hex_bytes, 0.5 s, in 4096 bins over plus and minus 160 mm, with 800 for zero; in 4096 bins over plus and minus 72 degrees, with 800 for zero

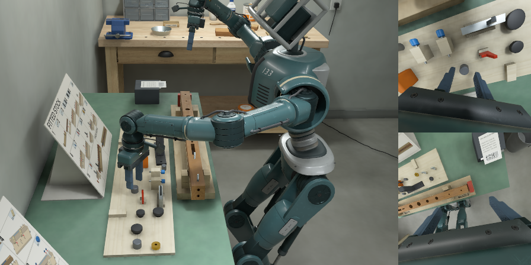R -20 568 1858, -14 98 -12, 2 13 99, 110. L -178 821 1220, -1 100 0, -42 0 -91, 44. Base. Camera 1733, 1 47 88, 100 -3 0

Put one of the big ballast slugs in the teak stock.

8008008008008008000008047EB8EC80080080099B800800800
